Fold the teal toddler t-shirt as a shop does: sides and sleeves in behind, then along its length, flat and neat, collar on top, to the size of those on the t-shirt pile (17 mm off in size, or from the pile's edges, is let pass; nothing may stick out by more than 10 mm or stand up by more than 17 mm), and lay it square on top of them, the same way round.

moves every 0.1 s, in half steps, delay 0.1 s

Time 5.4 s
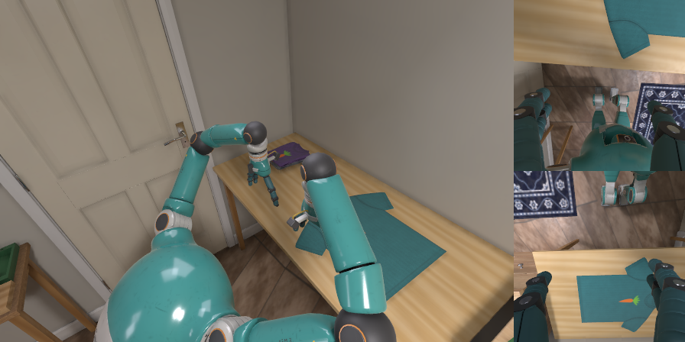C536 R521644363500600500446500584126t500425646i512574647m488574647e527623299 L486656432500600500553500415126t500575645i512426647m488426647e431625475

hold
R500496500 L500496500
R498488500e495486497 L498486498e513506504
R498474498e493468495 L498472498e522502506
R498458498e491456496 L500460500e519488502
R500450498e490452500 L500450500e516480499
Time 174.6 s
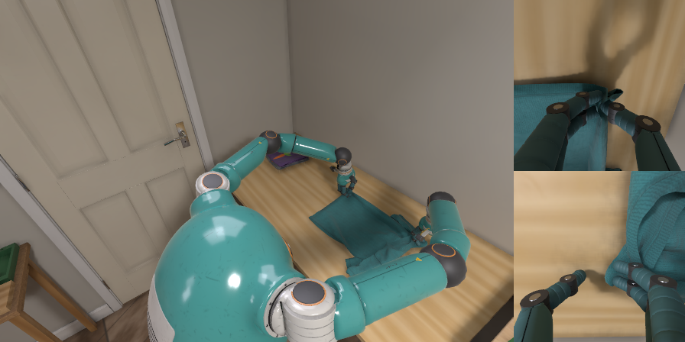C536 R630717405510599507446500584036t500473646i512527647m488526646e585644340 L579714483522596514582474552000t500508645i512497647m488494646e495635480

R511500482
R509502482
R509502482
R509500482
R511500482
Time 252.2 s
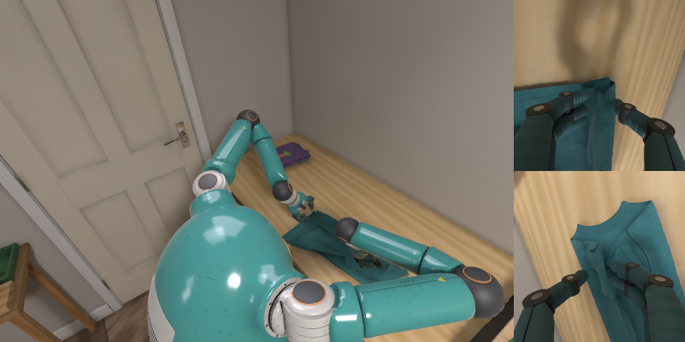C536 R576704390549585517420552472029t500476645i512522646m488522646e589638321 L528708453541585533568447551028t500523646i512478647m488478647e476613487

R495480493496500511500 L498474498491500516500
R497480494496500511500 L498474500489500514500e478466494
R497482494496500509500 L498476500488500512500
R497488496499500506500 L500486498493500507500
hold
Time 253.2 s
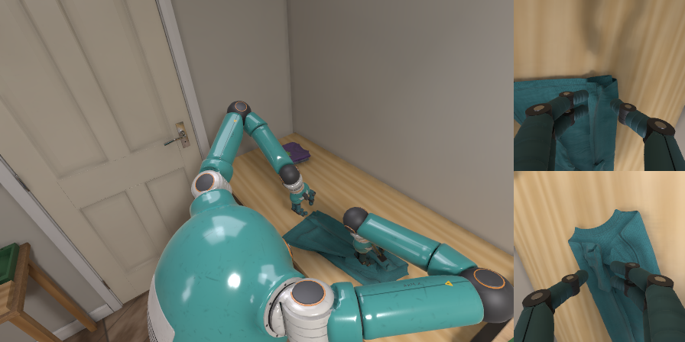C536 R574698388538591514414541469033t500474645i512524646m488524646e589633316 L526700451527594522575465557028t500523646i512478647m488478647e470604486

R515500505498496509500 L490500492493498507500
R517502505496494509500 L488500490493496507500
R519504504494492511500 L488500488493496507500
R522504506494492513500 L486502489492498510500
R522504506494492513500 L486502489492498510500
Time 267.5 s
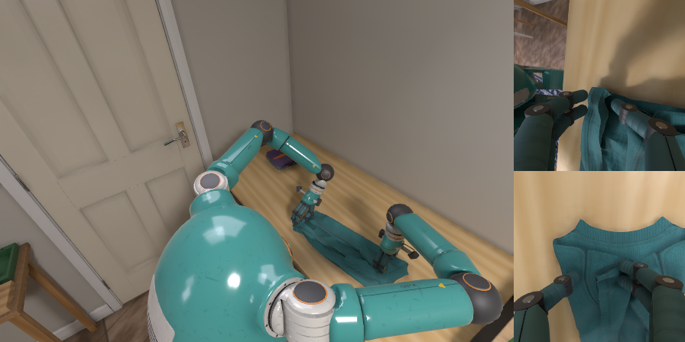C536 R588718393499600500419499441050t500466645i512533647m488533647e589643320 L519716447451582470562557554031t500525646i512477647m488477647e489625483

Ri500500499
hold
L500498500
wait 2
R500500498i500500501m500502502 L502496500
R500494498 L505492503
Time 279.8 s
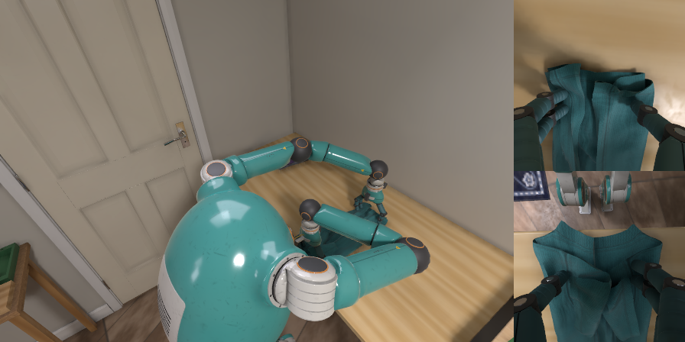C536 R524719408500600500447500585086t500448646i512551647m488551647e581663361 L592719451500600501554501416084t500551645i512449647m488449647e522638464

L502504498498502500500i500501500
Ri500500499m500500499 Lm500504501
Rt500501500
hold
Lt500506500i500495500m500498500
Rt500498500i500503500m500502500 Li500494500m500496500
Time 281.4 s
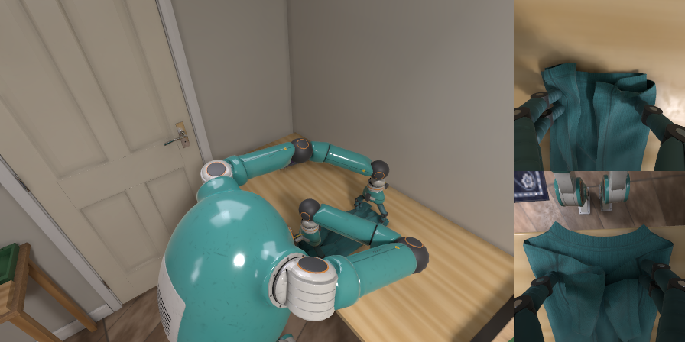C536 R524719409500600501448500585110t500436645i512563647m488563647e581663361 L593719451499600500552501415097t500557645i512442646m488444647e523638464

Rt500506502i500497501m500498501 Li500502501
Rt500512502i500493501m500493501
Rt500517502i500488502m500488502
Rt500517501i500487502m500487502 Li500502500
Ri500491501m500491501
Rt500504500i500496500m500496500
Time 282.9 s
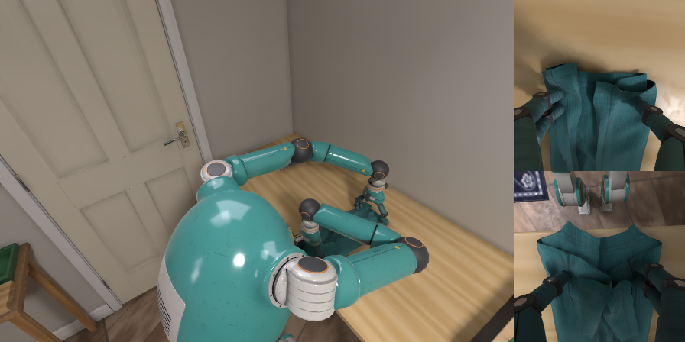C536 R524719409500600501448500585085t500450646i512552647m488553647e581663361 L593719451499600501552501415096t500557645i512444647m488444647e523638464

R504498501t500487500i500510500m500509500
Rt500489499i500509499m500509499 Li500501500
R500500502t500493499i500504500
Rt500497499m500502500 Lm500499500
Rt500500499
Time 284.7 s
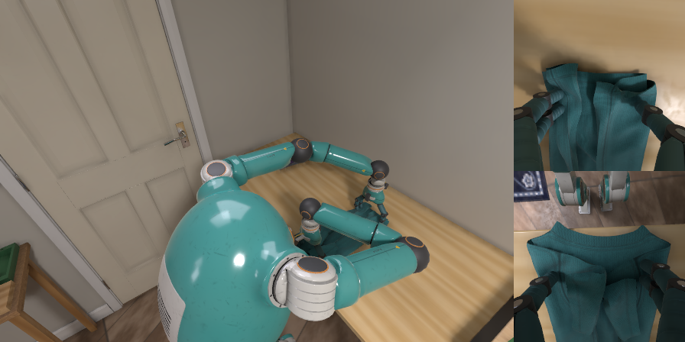C536 R524718409500600500448500585110t500435645i512563647m488563647e581663361 L593719451499600501552501415096t500557645i512444647m488444647e523638464

R500474500 L500474500i500500499m500500499
R500482500 L500480500i500499500
Li500499500
R500500500
hold
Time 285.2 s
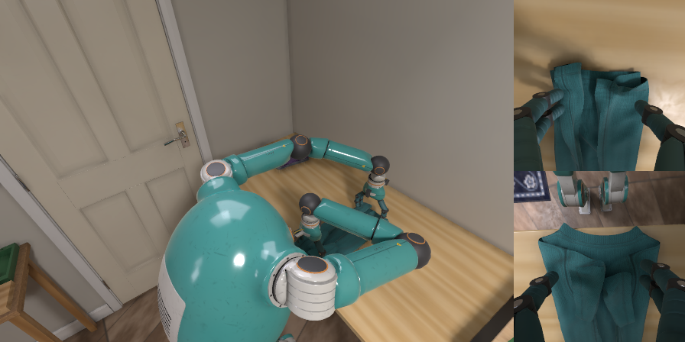C536 R524713409500600500448500585110t500435645i512563647m488563647e582660362 L593714451499600500552500415096t500557645i512444647m488444646e522635465

L500500500
hold
hold
L502500498
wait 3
R512494500500496502500t500505501i500496500m500495500 L498496502500494498500t500495500i500505500m500505500
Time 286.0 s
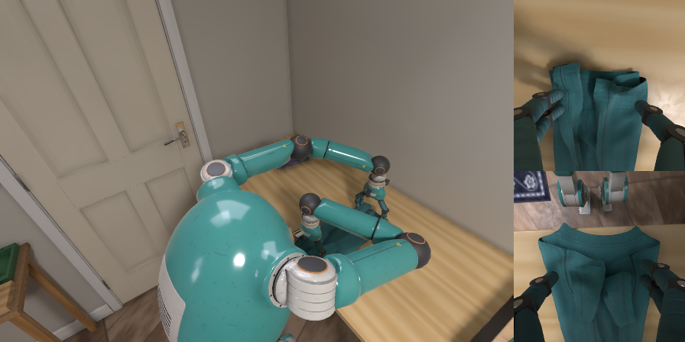C536 R524713409500600500448500585110t500435645i512563647m488563647e582660362 L593714451499600500552500415096t500557645i512444647m488444646e522635465

R522488500500490502500t500512501i500489500m500488500 L497494505500490498500t500488500i500512500m500512500
R530484498500486500500i500489500m500488500 L495490507498486500500i500512500m500512500
R535482499500484500500t500509500i500489500m500488500 L496490509498482500500t500491500i500512500m500512500
R541480500502482500500t500505500i500489500m500488500 L496488509498480500500i500512500m500512500
R543478500502480500500t500504500i500489500m500488500 L494486509498478500500t500496500i500512500m500512500
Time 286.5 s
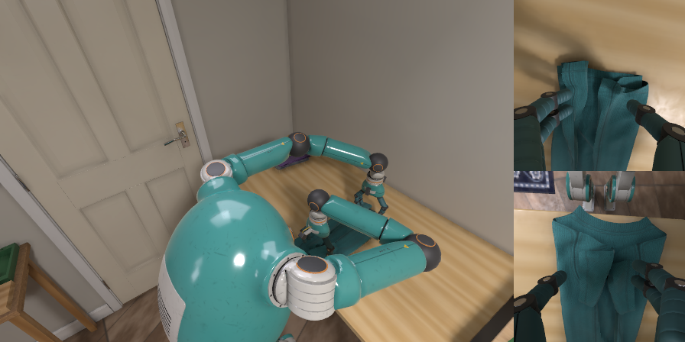C536 R531709409500600501438499579086t500447646i512551647m488550647e584656358 L592712452500600499563499422071t500545645i512457647m488457646e521633467

R547478501502478500500t500505500i500488500m500488500 L494484511498476498500t500495500i500512500m500512500
R550478505502476502500t500507500i500488500m500488500 L494484511498476498500t500492500i500512500m500512500
R554482508502474502500t500509500i500488500m500488500 L494486511498474500500t500488500i500505500m500505500e494482509
R555486510502472500500t500509500i500488500m500488500 L494488513498470500500t500488500i500505500m500505500
R556490516502470500500t500509500i500495500m500495500 L494490511498470500500t500496500i500501500m500501500
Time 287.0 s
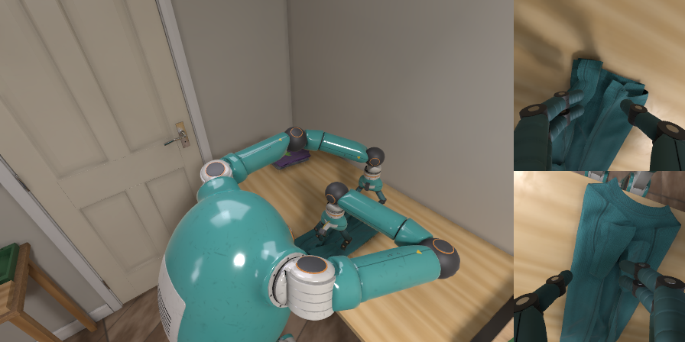C536 R545703410498600502422497563060t500456646i512534647m488532647e589650349 L590708455501600497579497439046t500535645i512471647m488472647e519629471

R555494522502468500500t500511500i500494500m500495500 L494490513498470498500t500494499i500509499m500508499
R558500523504468499500t500512500i500496500e502484491 L494494511498468498500t500497500i500502500m500502500
R560502527504466497500t500503499i500496499m500497499 L496498511498466500500t500492499i500506499m500505499
R563500529504464497500t500512496i500488497m500489497 L496500509496466501500t500482495i500512496m500512496
R561502529502464498500t500503499i500498500m500499500 L496502509496466501500t500499500i500498500m500498500
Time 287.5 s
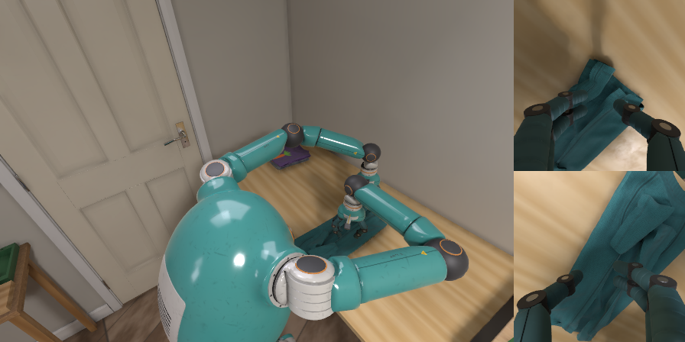C536 R561702417498600504407496536040t500469646i512526647m488526646e590647345 L589706458503600496594496466032t500526645i512477646m488477646e517627474

R563502531504464497500t500513497i500492498m500493498 L496500511498466500500m500496501
R561502533504464499500t500500502i500505502m500505502 L498500511498466502500
R561502533504464499500i500504501 L498502509498468502500
R561502533504464497500 L498504509498468500500
R559504531504466497500 L500504508498468500500
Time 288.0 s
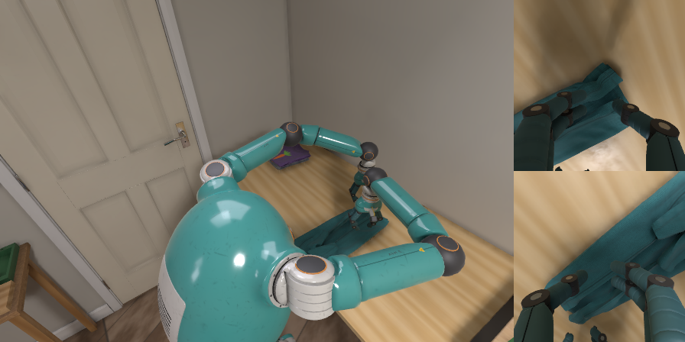C536 R578703426496600506400496502032t500475645i512524647m488524647e589646348 L588706461503600494600497498034t500526645i512475646m488475646e515626475

R555504530504466497500t500499500 L500502508496468501500
R550504529504468497500 L499504506496470501500
R548504527502470498500 L499504506498472502500
R544504526502470498500 L501504506498472502500
R539506525504472497500 L503504504498474500500
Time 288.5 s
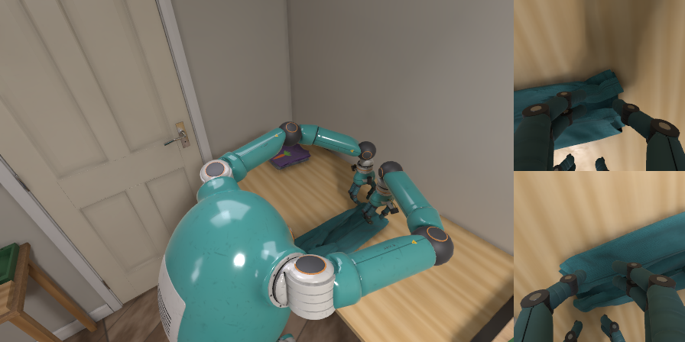C536 R592704434495600507404497472034t500474646i512525647m488526647e587646355 L588707463504600493596498527034t500526645i512475646m488475646e515627477

R532512526504476497500 L503506504498476500500
R524520528502478498500 L502508502498478500500
R520524529500482498500 L502514502500480500500
R516526528500484498500 L504518501500482502500
R513524524502486498500 L504518499500484502500
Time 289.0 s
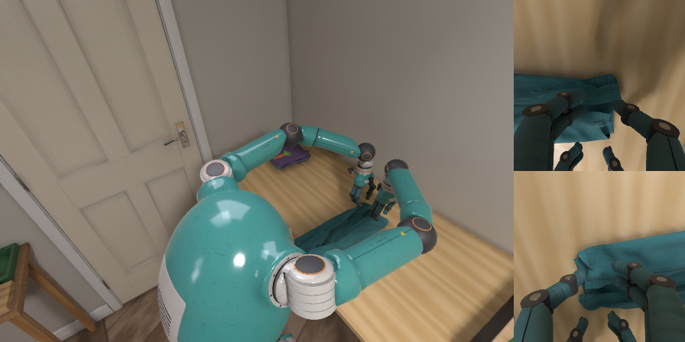C536 R600709441495600507412499453035t500474646i512525647m488526647e583648364 L589710464505600493588499547034t500526645i512475646m488475646e515628476

R510518520502488498500 L504516499500488500500
R506510511 L502510500500494500500
L500504500
hold
hold
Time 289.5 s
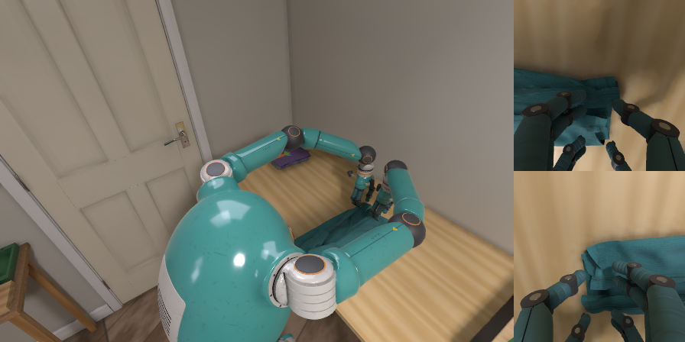C536 R601712445495600507416500446035t500474646i512525647m488526647e580649370 L589713464504600493584500554034t500526645i512475646m488475646e516630475

hold
R495508497 L498508500
R491514494 L494516501
R490518492 L492520502
R492518491 L494516501
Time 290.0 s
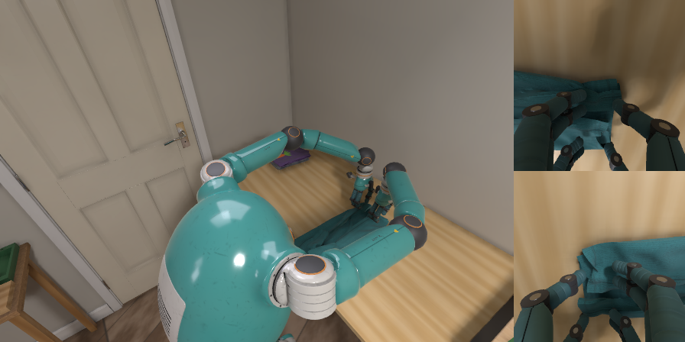C536 R600714444495600507415500447035t500474646i512525647m488526647e580650369 L589715464504600493585500553034t500526645i512475646m488475646e516631475

R495516495 L496514501
R498512498 L500512500
R498512500 L500512500
R500512500 L500512500
R500512500 L500512500
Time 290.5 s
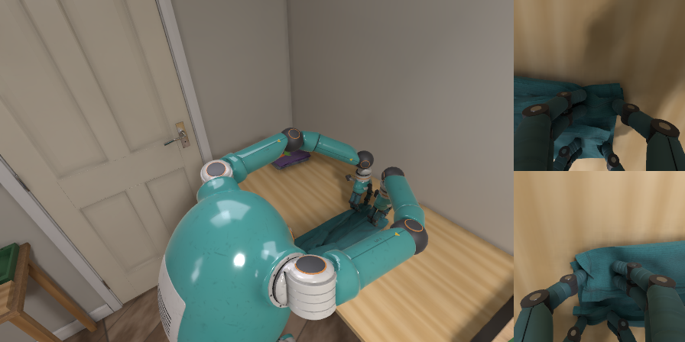C536 R599718443495600507415500447035t500474646i512525647m488526647e581653368 L588719464505600493585500553034t500526645i512475646m488475646e516633476

R500512500e500498500 L500512500t500500501
Ri500501500
Lt500501501i500499501
Lm500499501
Ri500502501
Rt500504500i500498501m500496500 Lt500496500i500502501m500503500
Rt500505500i500497501m500495500 Lt500495500i500503501m500505500
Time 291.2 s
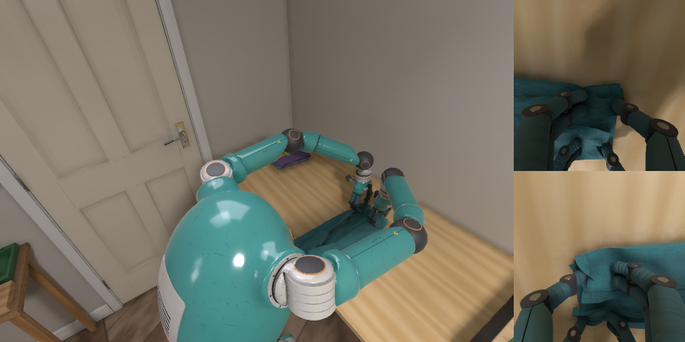C536 R599718443495600507416500447034t500474645i512525646m488525647e581652368 L588719464505600493585500553034t500526645i512475646m488475647e516633475

Rm500495500 Li500504501m500505500
Rt500505500i500497501m500495500 Lt500495500m500505500
Rt500505500i500496501m500495500 Lt500495500i500504500m500505500
Rt500505500m500495500 L500512502t500495500i500505500m500505500
Rt500505500i500496501m500494500 Lt500495500m500505500
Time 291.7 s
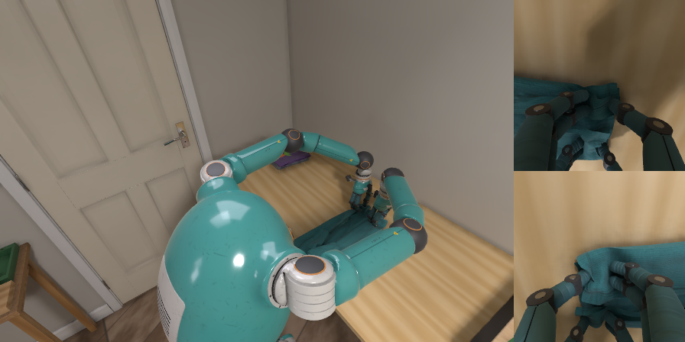C536 R599718443495600507416500446023t500480646i512521646m488519647e581652368 L588719464505600493585500553024t500520646i512478646m488480647e516633475

Rt500505500i500496500m500494500 Lt500494500m500506500
Rt500505500i500496500m500494500 Li500504501m500506500
Rt500505500i500496500m500494499 Lt500494499m500507499
Rt500505500i500496501m500494500 Lt500494499i500504500m500507499
Rt500505500i500496501m500494500 Lt500494500i500505500m500507499
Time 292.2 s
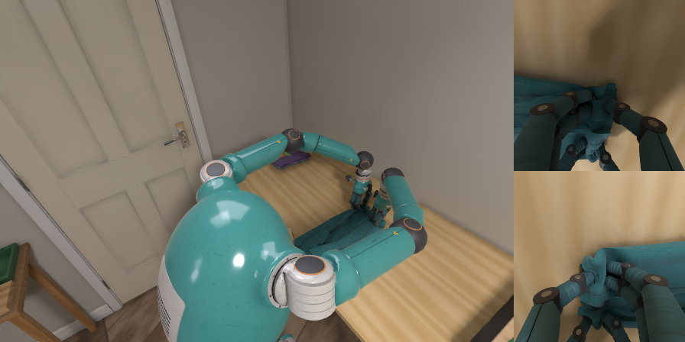C536 R599718443495600507416500446010t500487646i512516646m488512647e581652368 L588719464505600493585500553014t500515646i512482647m488485647e516633475

Rt500505500i500496501m500494500 Li500505500m500507499
Rt500506500i500495500m500493499 Lt500500499i500505500m500507499
Rt500506500i500495500m500492499 Li500505500m500507499
Rt500502499i500495500m500492499 Lt500500499i500505500m500507499
Ri500495500m500497499 Li500505500m500507499
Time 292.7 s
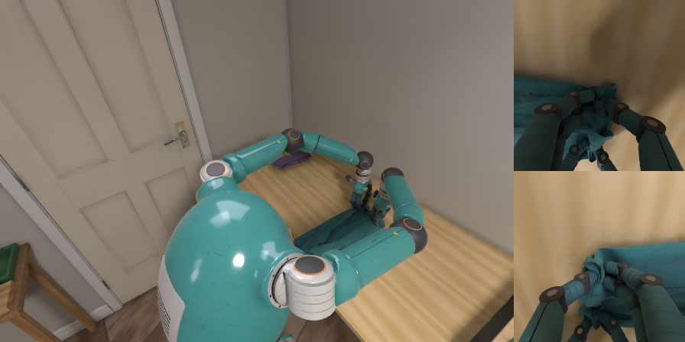C536 R599718443495600508416500446004t500490647i512512647m488508649e581652368 L588719464505600493585500553009t500515646i512487647m488490648e516633475

Ri500494499m500497498 Lt500499500i500501500m500507499
Rt500508497i500496498m500492496 Lt500495498i500504498m500506497
Rt500519491i500488495m500483493 Lt500483493i500512495m500514493
Rt500529483i500480490m500475487 Lt500473486i500520491m500522488
Rt500531480i500478488m500473485 Lt500472484i500521490m500523487
Ri500479489 Lt500475485
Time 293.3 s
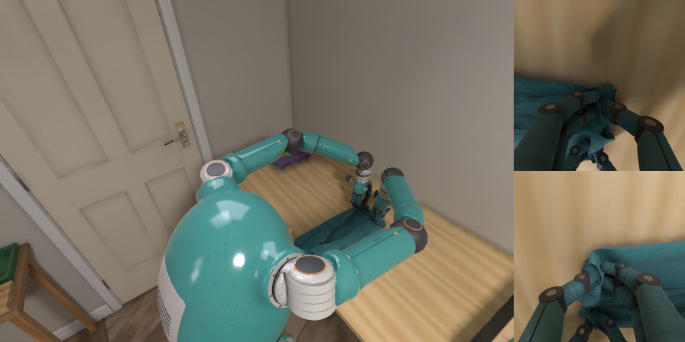C536 R599718443495600508416500446000t500492645i512508645m488507647e581652368 L588719464505600493585500553000t500508643i512493644m488494646e516634475

Rt500530481
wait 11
R500502498500500500500 L498500498500500500500e498488500
R497494496502500498500 L496492499502500498500
R493484497501500496500 L495484497503500495500
R493476497503500495500 L493474495503500495500
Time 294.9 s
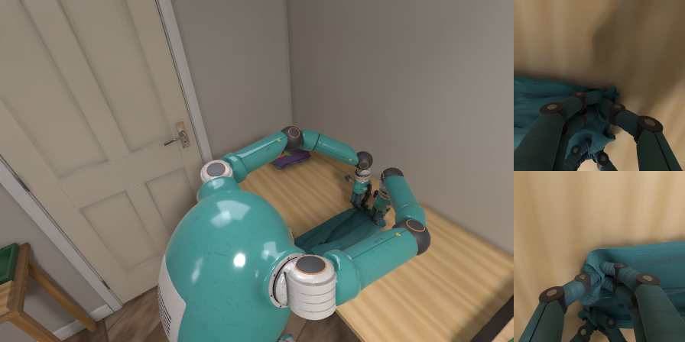C536 R599717443497600508416502446000t500492645i512508645m488507647e582651366 L588717463507600494585498553000t500507643i512495644m488495646e515630477

R491470496505500495500 L491470496503500493500i500516492
R489468494505500493500 L489468494503500493500
R484466493505500493500 L486466491505500493500
R482466491505500493500 L484462489505500493500
R482464489504500491500 L482460489504500491500
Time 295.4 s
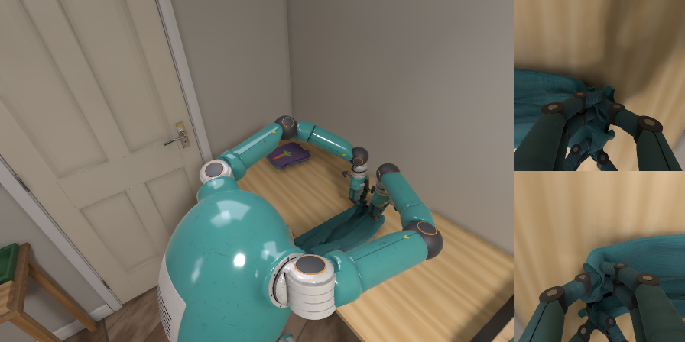C536 R596708441503599513416509446000t500493645i512508645m488507647e585648361 L585709462513599498584491553000t500507643i512495644m488495646e511621480

R477462488504500491500 L477460488506500491500
R475462487506500491500 L475460485506500491500
R473462485506500491500 L472462483506500491500
R472464483506500491500 L470464483506500489500
R470468481506500491500 L468466484506500489500
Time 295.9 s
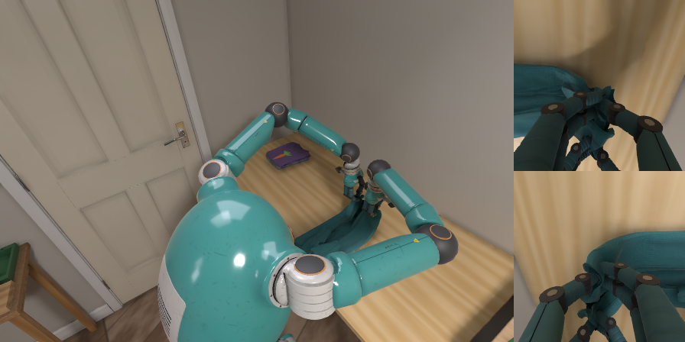C536 R589698438512598518418520447000t500493645i512508645m488507647e588643354 L578698458522597504583479552000t500507643i512495644m488495646e505608482

R468474482506500491500e506480478 L468472482506500491500
R468476482506500491500 L470474479506500491500
R468478482506500489500 L468476480506500491500e478458492
R466480480506500491500 L466480480506500491500e480460490
R466480480506500491500 L466482480506500491500
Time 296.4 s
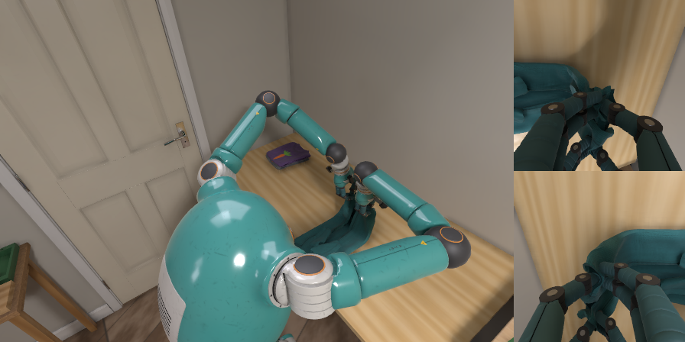C536 R581691433522594524420532449000t500493645i512508645m488507647e590638348 L570690453532594510580468550000t500507643i512496644m488495646e498596482

R468482480506500491500 L468482480504500491500
R468488482505500493500 L468486480505500493500
R468490484505500493500 L468488482505500493500
R472492483503500493500 L470492483505500493500e489492504
R475494485503500493500 L475492485505500493500e492504512
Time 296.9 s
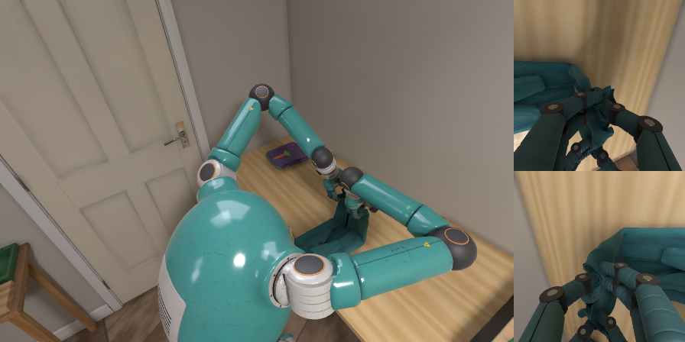C536 R572686427530591530423541451000t500493645i512508645m488507647e591636345 L561686448539591514577459549000t500507643i512496644m488495646e493589480

R477496488503500495500 L479494486503500495500e496506509
R482498489503500495500 L484498489501500496500e496500503
L491500494
R498498498
hold
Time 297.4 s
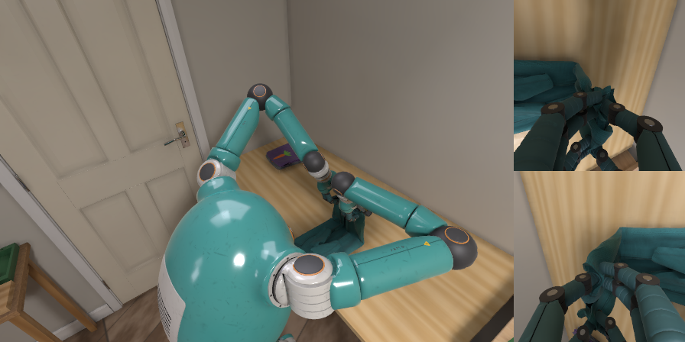C536 R568685425534589532425546452000t500493645i512508645m488507647e590635345 L556685445543589516575455548000t500507643i512496644m488495646e491589482

hold
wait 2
R502500502
L502500502 B498500500
R504500501 L505500503 B497500500
R507500503 L505500503 B496500500
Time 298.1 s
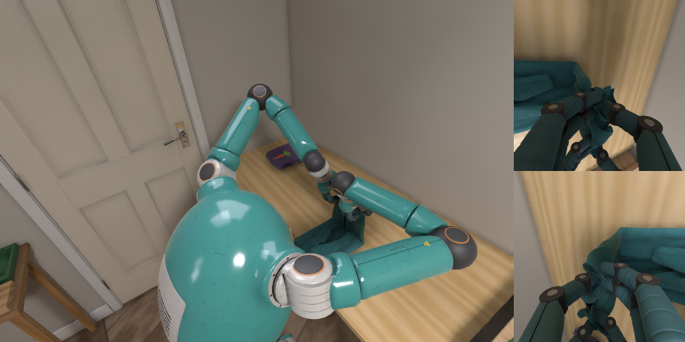C536 R568685425533589532425545452000t500493645i512508645m488507647e590635345 L556685445543589516575455548000t500507643i512496644m488495646e491589482

R509500504 L507500505 B495500500
R509502506 L509502506 B495500500
R511500506 L511500506 B494500500
R514500508 L514500508502500500500 B492501500
R516500507 L516500507 B491501500
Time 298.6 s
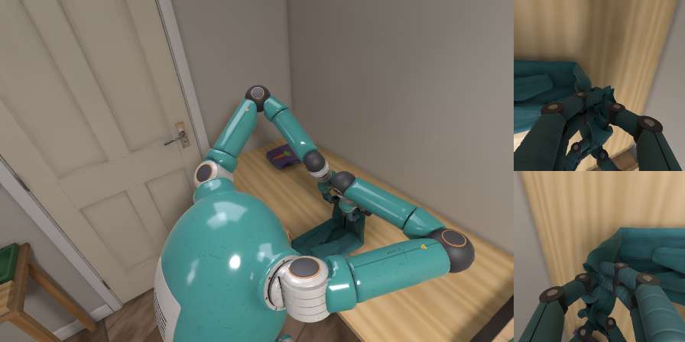C536 R568685425533589532425545452000t500493645i512508645m488507647e588635343 L557685445543589516575455548000t500507643i512496644m488495646e489590481

R516500509 L516500509 B491500500
R518500511 L518500511 B490500500
R520500510 L520500510 B489500499
R518500511 L520498510 B488501499
R521500512 L520498510 B487501500
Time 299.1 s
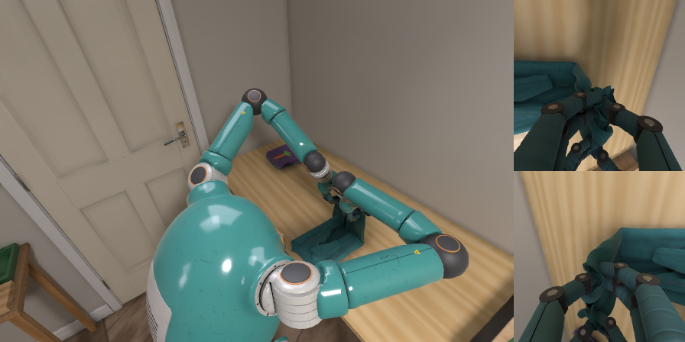C536 R568685425533589532425545452000t500493645i512508645m488507647e583636340 L557685445543589517576455547000t500507643i512496644m488495646e486592478

R523500514 L521500514e505500495 B487501500
R525500513 L525500513 B486500500
R525500513 L527500513 B486500500
R525498513 L525500513 B485501500
R525500515 L525500515 B484501500
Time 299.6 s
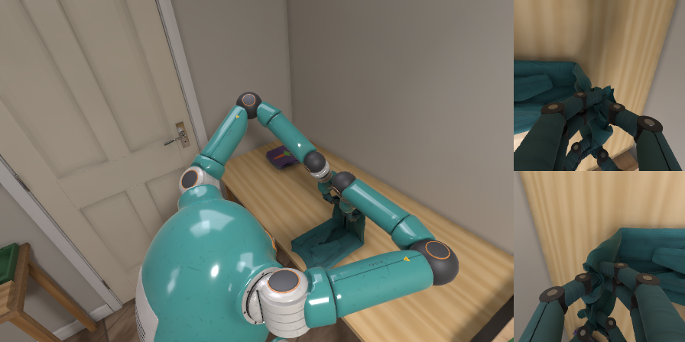C536 R568685425533589532425545452000t500493645i512508645m488507647e577636337 L557685445543589517575455547000t500507643i512496644m488495646e481593474

R526500517 L528500517 B484501500
R529500515 L529500515 B484500500
R531500514 L529500515 B484500499
R529500515 L529500515 B483501499
R528498517 L528498517 B483501500
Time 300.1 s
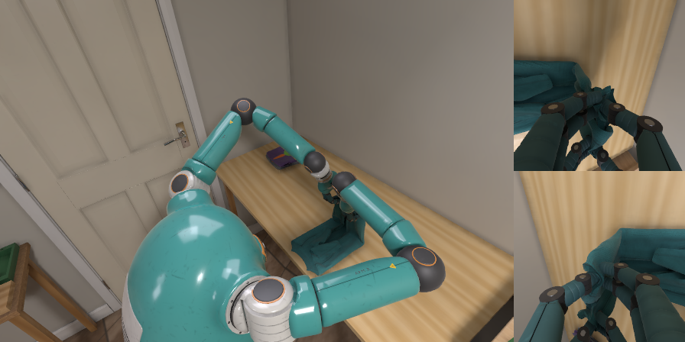C536 R568686424533589531425545452000t500493645i512508645m488507647e569636334 L557685444543589517576455547000t500507643i512496644m488495646e476596469

R528498517 L528500517 B483501500
R530500517 L529500515 B483501500
R532502516 L529500515e513506491 B483501500
R529500515 L528500517 B483500500
R529498515 L530500517 B484500500
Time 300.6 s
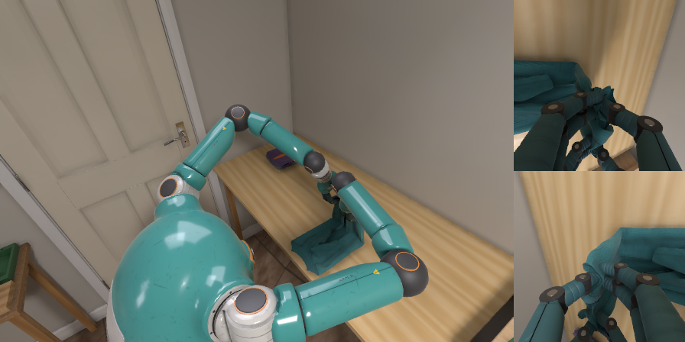C536 R568686425533589531425545452000t500493645i512508645m488507647e560637333 L556685445543589517575454547000t500507643i512496644m488495646e471599464

R529498515 L529500515 B484501500
R528502517 L528500517 B484501499
R525500515 L526500517 B484501499
R527498513502502498500 L527500513 B485500500
R527500513 L527500511 B485500500
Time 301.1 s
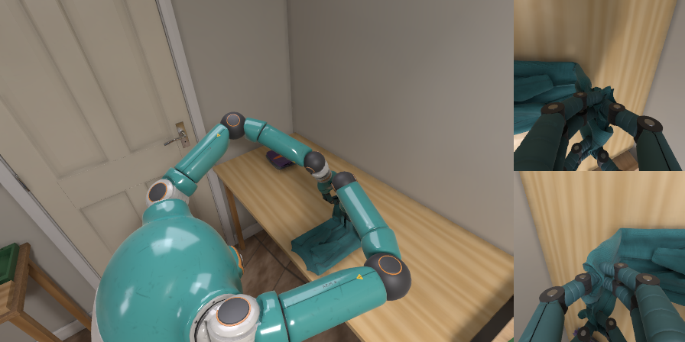C536 R568685424533589531424545452000t500493645i512508645m488507647e551637331 L557685444543589516576454547000t500507643i512496644m488495646e467603459

R525502513 L525500513 B486501500
R523500512 L523498514 B487501500
R521500514 L521500514 B487500500
R523502512 L523502512 B488500500
R522500508 L520500510 B488501500
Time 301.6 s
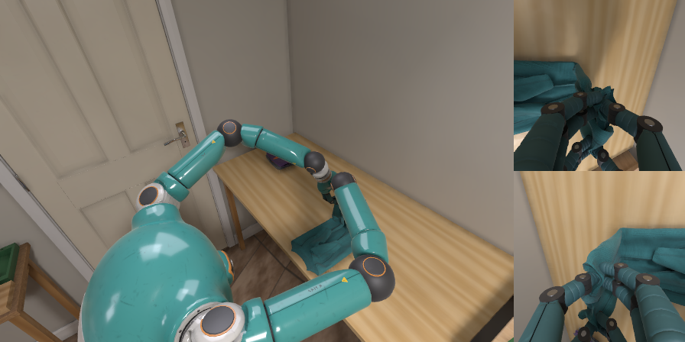C536 R568686424534589532424545453000t500493645i512508645m488507647e543638331 L557685444543589516576455547000t500507643i512496644m488495646e463607454

R518498511 L518500511 B489501500
R514498511e495492515 L516500511 B490500500
R516500509 L516498509 B491500500
R515500505500500500500 L515500505 B492500499
R511504506 L511504506 B493500499
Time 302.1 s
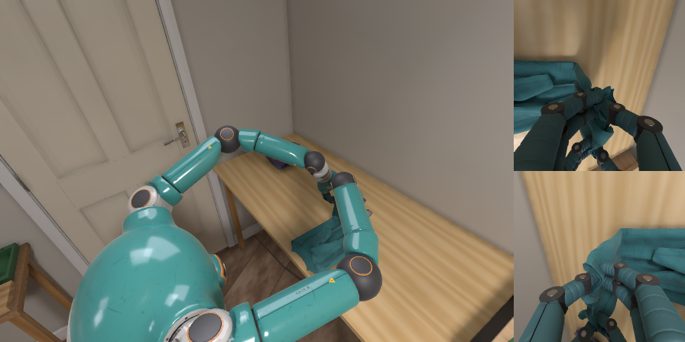C536 R568686424534589532424545453000t500493645i512508645m488507647e536637332 L557685444543589516576454547000t500507643i512496644m488495646e461611448

R512500508 L509500506 B494501500
R509500504 L509500504 B495501501
R507498503 L507500505 B496500500
R507500503 L507500503 B497500500
hold
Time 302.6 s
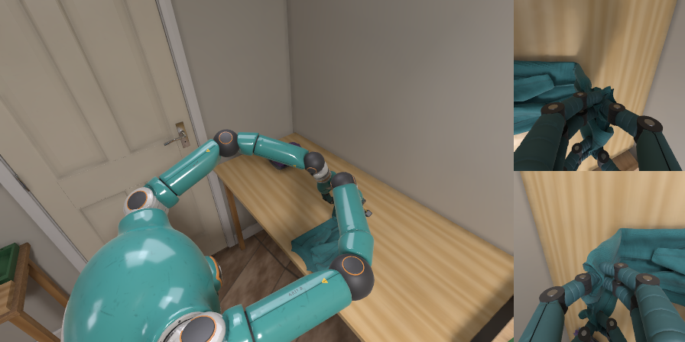C536 R568685424534589532424545453000t500493645i512508645m488507647e533637333 L556685444543589516576454547000t500507643i512496644m488495646e460612447

hold
L500500502
hold
R500500500
hold
hold
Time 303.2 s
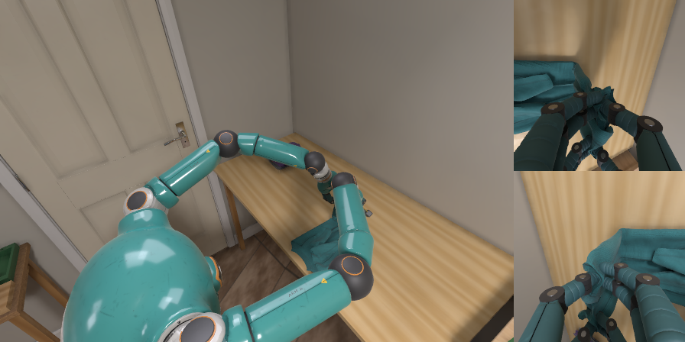C536 R568685424534589532424545453000t500493645i512508645m488507647e532637333 L557685444543589516575454547000t500507643i512496644m488495646e460613446

hold
R495498497 L495498497
R489494494502500498500 L489494494502500498500
R486492492 L484492493
R484494491502500498500 L482494493502498498500
R482496489502498498500 L480496492502498498500
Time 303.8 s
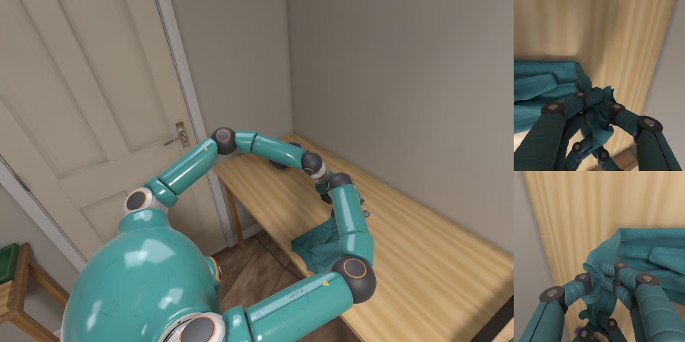C536 R566684423535588532425547453000t500493645i512508645m488507647e533637331 L554684443545588517575453547000t500507643i512496644m488495646e458610447

R479498488501498496500 L479496488502500498500
R477498488501500496500 L475498487502500498500
R475502487504500497500 L473504487501500496500
R473506485503500495500 L473506485503500495500
R472508483503500495500 L470508483503500495500
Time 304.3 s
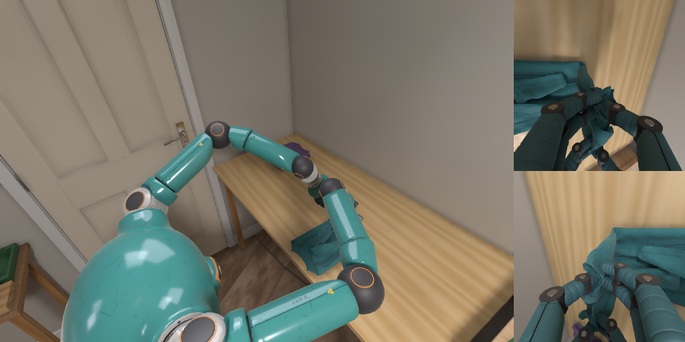C536 R560684419538586535427551454000t500493645i512508645m488507647e535637325 L548684440547586519573449546000t500507643i512496644m488495646e454605449

R472510483503500495500 L470510481503500495500
R470512483503500495500 L470514481503500495500
R470514483503500495500 L470516483503500495500e493484497
R470516483503500495500 L470516483503500495500
R471520485503500495500 L472520483503500495500
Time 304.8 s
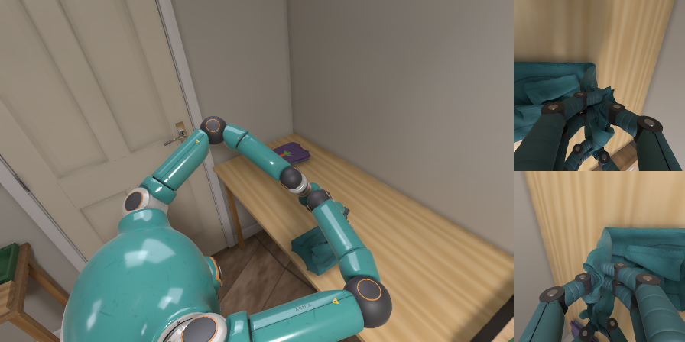C536 R552687415542583537430556456000t500493645i512508645m488507647e537638320 L540687435552583522570444544000t500507643i512496644m488495646e451601450

R473524485503500495500 L471526485503500495500
R475526485503500495500 L473528485503500493500
R475528487503500493500 L475530485503500493500
R475528488503500493500 L477530486505500493500
R477528488503500495500 L479530488505500493500e508516500
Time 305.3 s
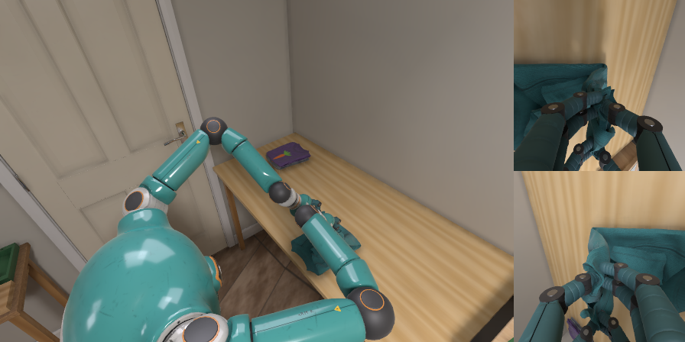C536 R545694411547579540433561457000t500493645i512508645m488507647e537643316 L532694431556579525567439543000t500507643i512496644m488495646e451602451

R482528489505500495500 L482532489503500495500
R482530489505500493500 L482530489503500495500
R484530491503500493500 L484530491503500493500
R484532493503500495500 L486532492503500495500
R487530494503500495500e498514498 L488530492503500495500
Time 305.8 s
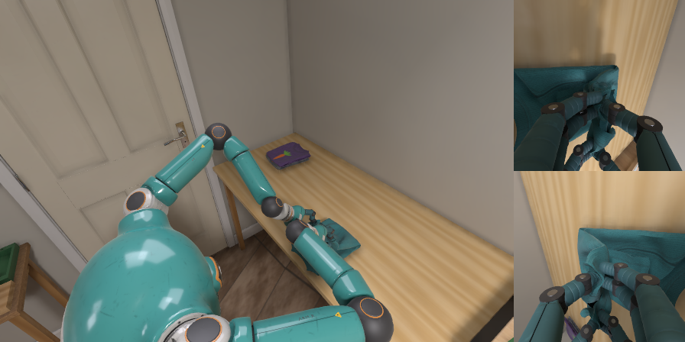C536 R540702408551575542437566460000t500493645i512508645m488507647e537649314 L527703428560575527563434540000t500507643i512496644m488495646e453608453

R489526494503500495500 L489528494503500495500
R491524494503500495500 L491528496503500495500e511520496
R491526496 L493526495
R493522497502500498500 L493522495502500498500
R495522497502500498500m500474486 L493522497502500498500
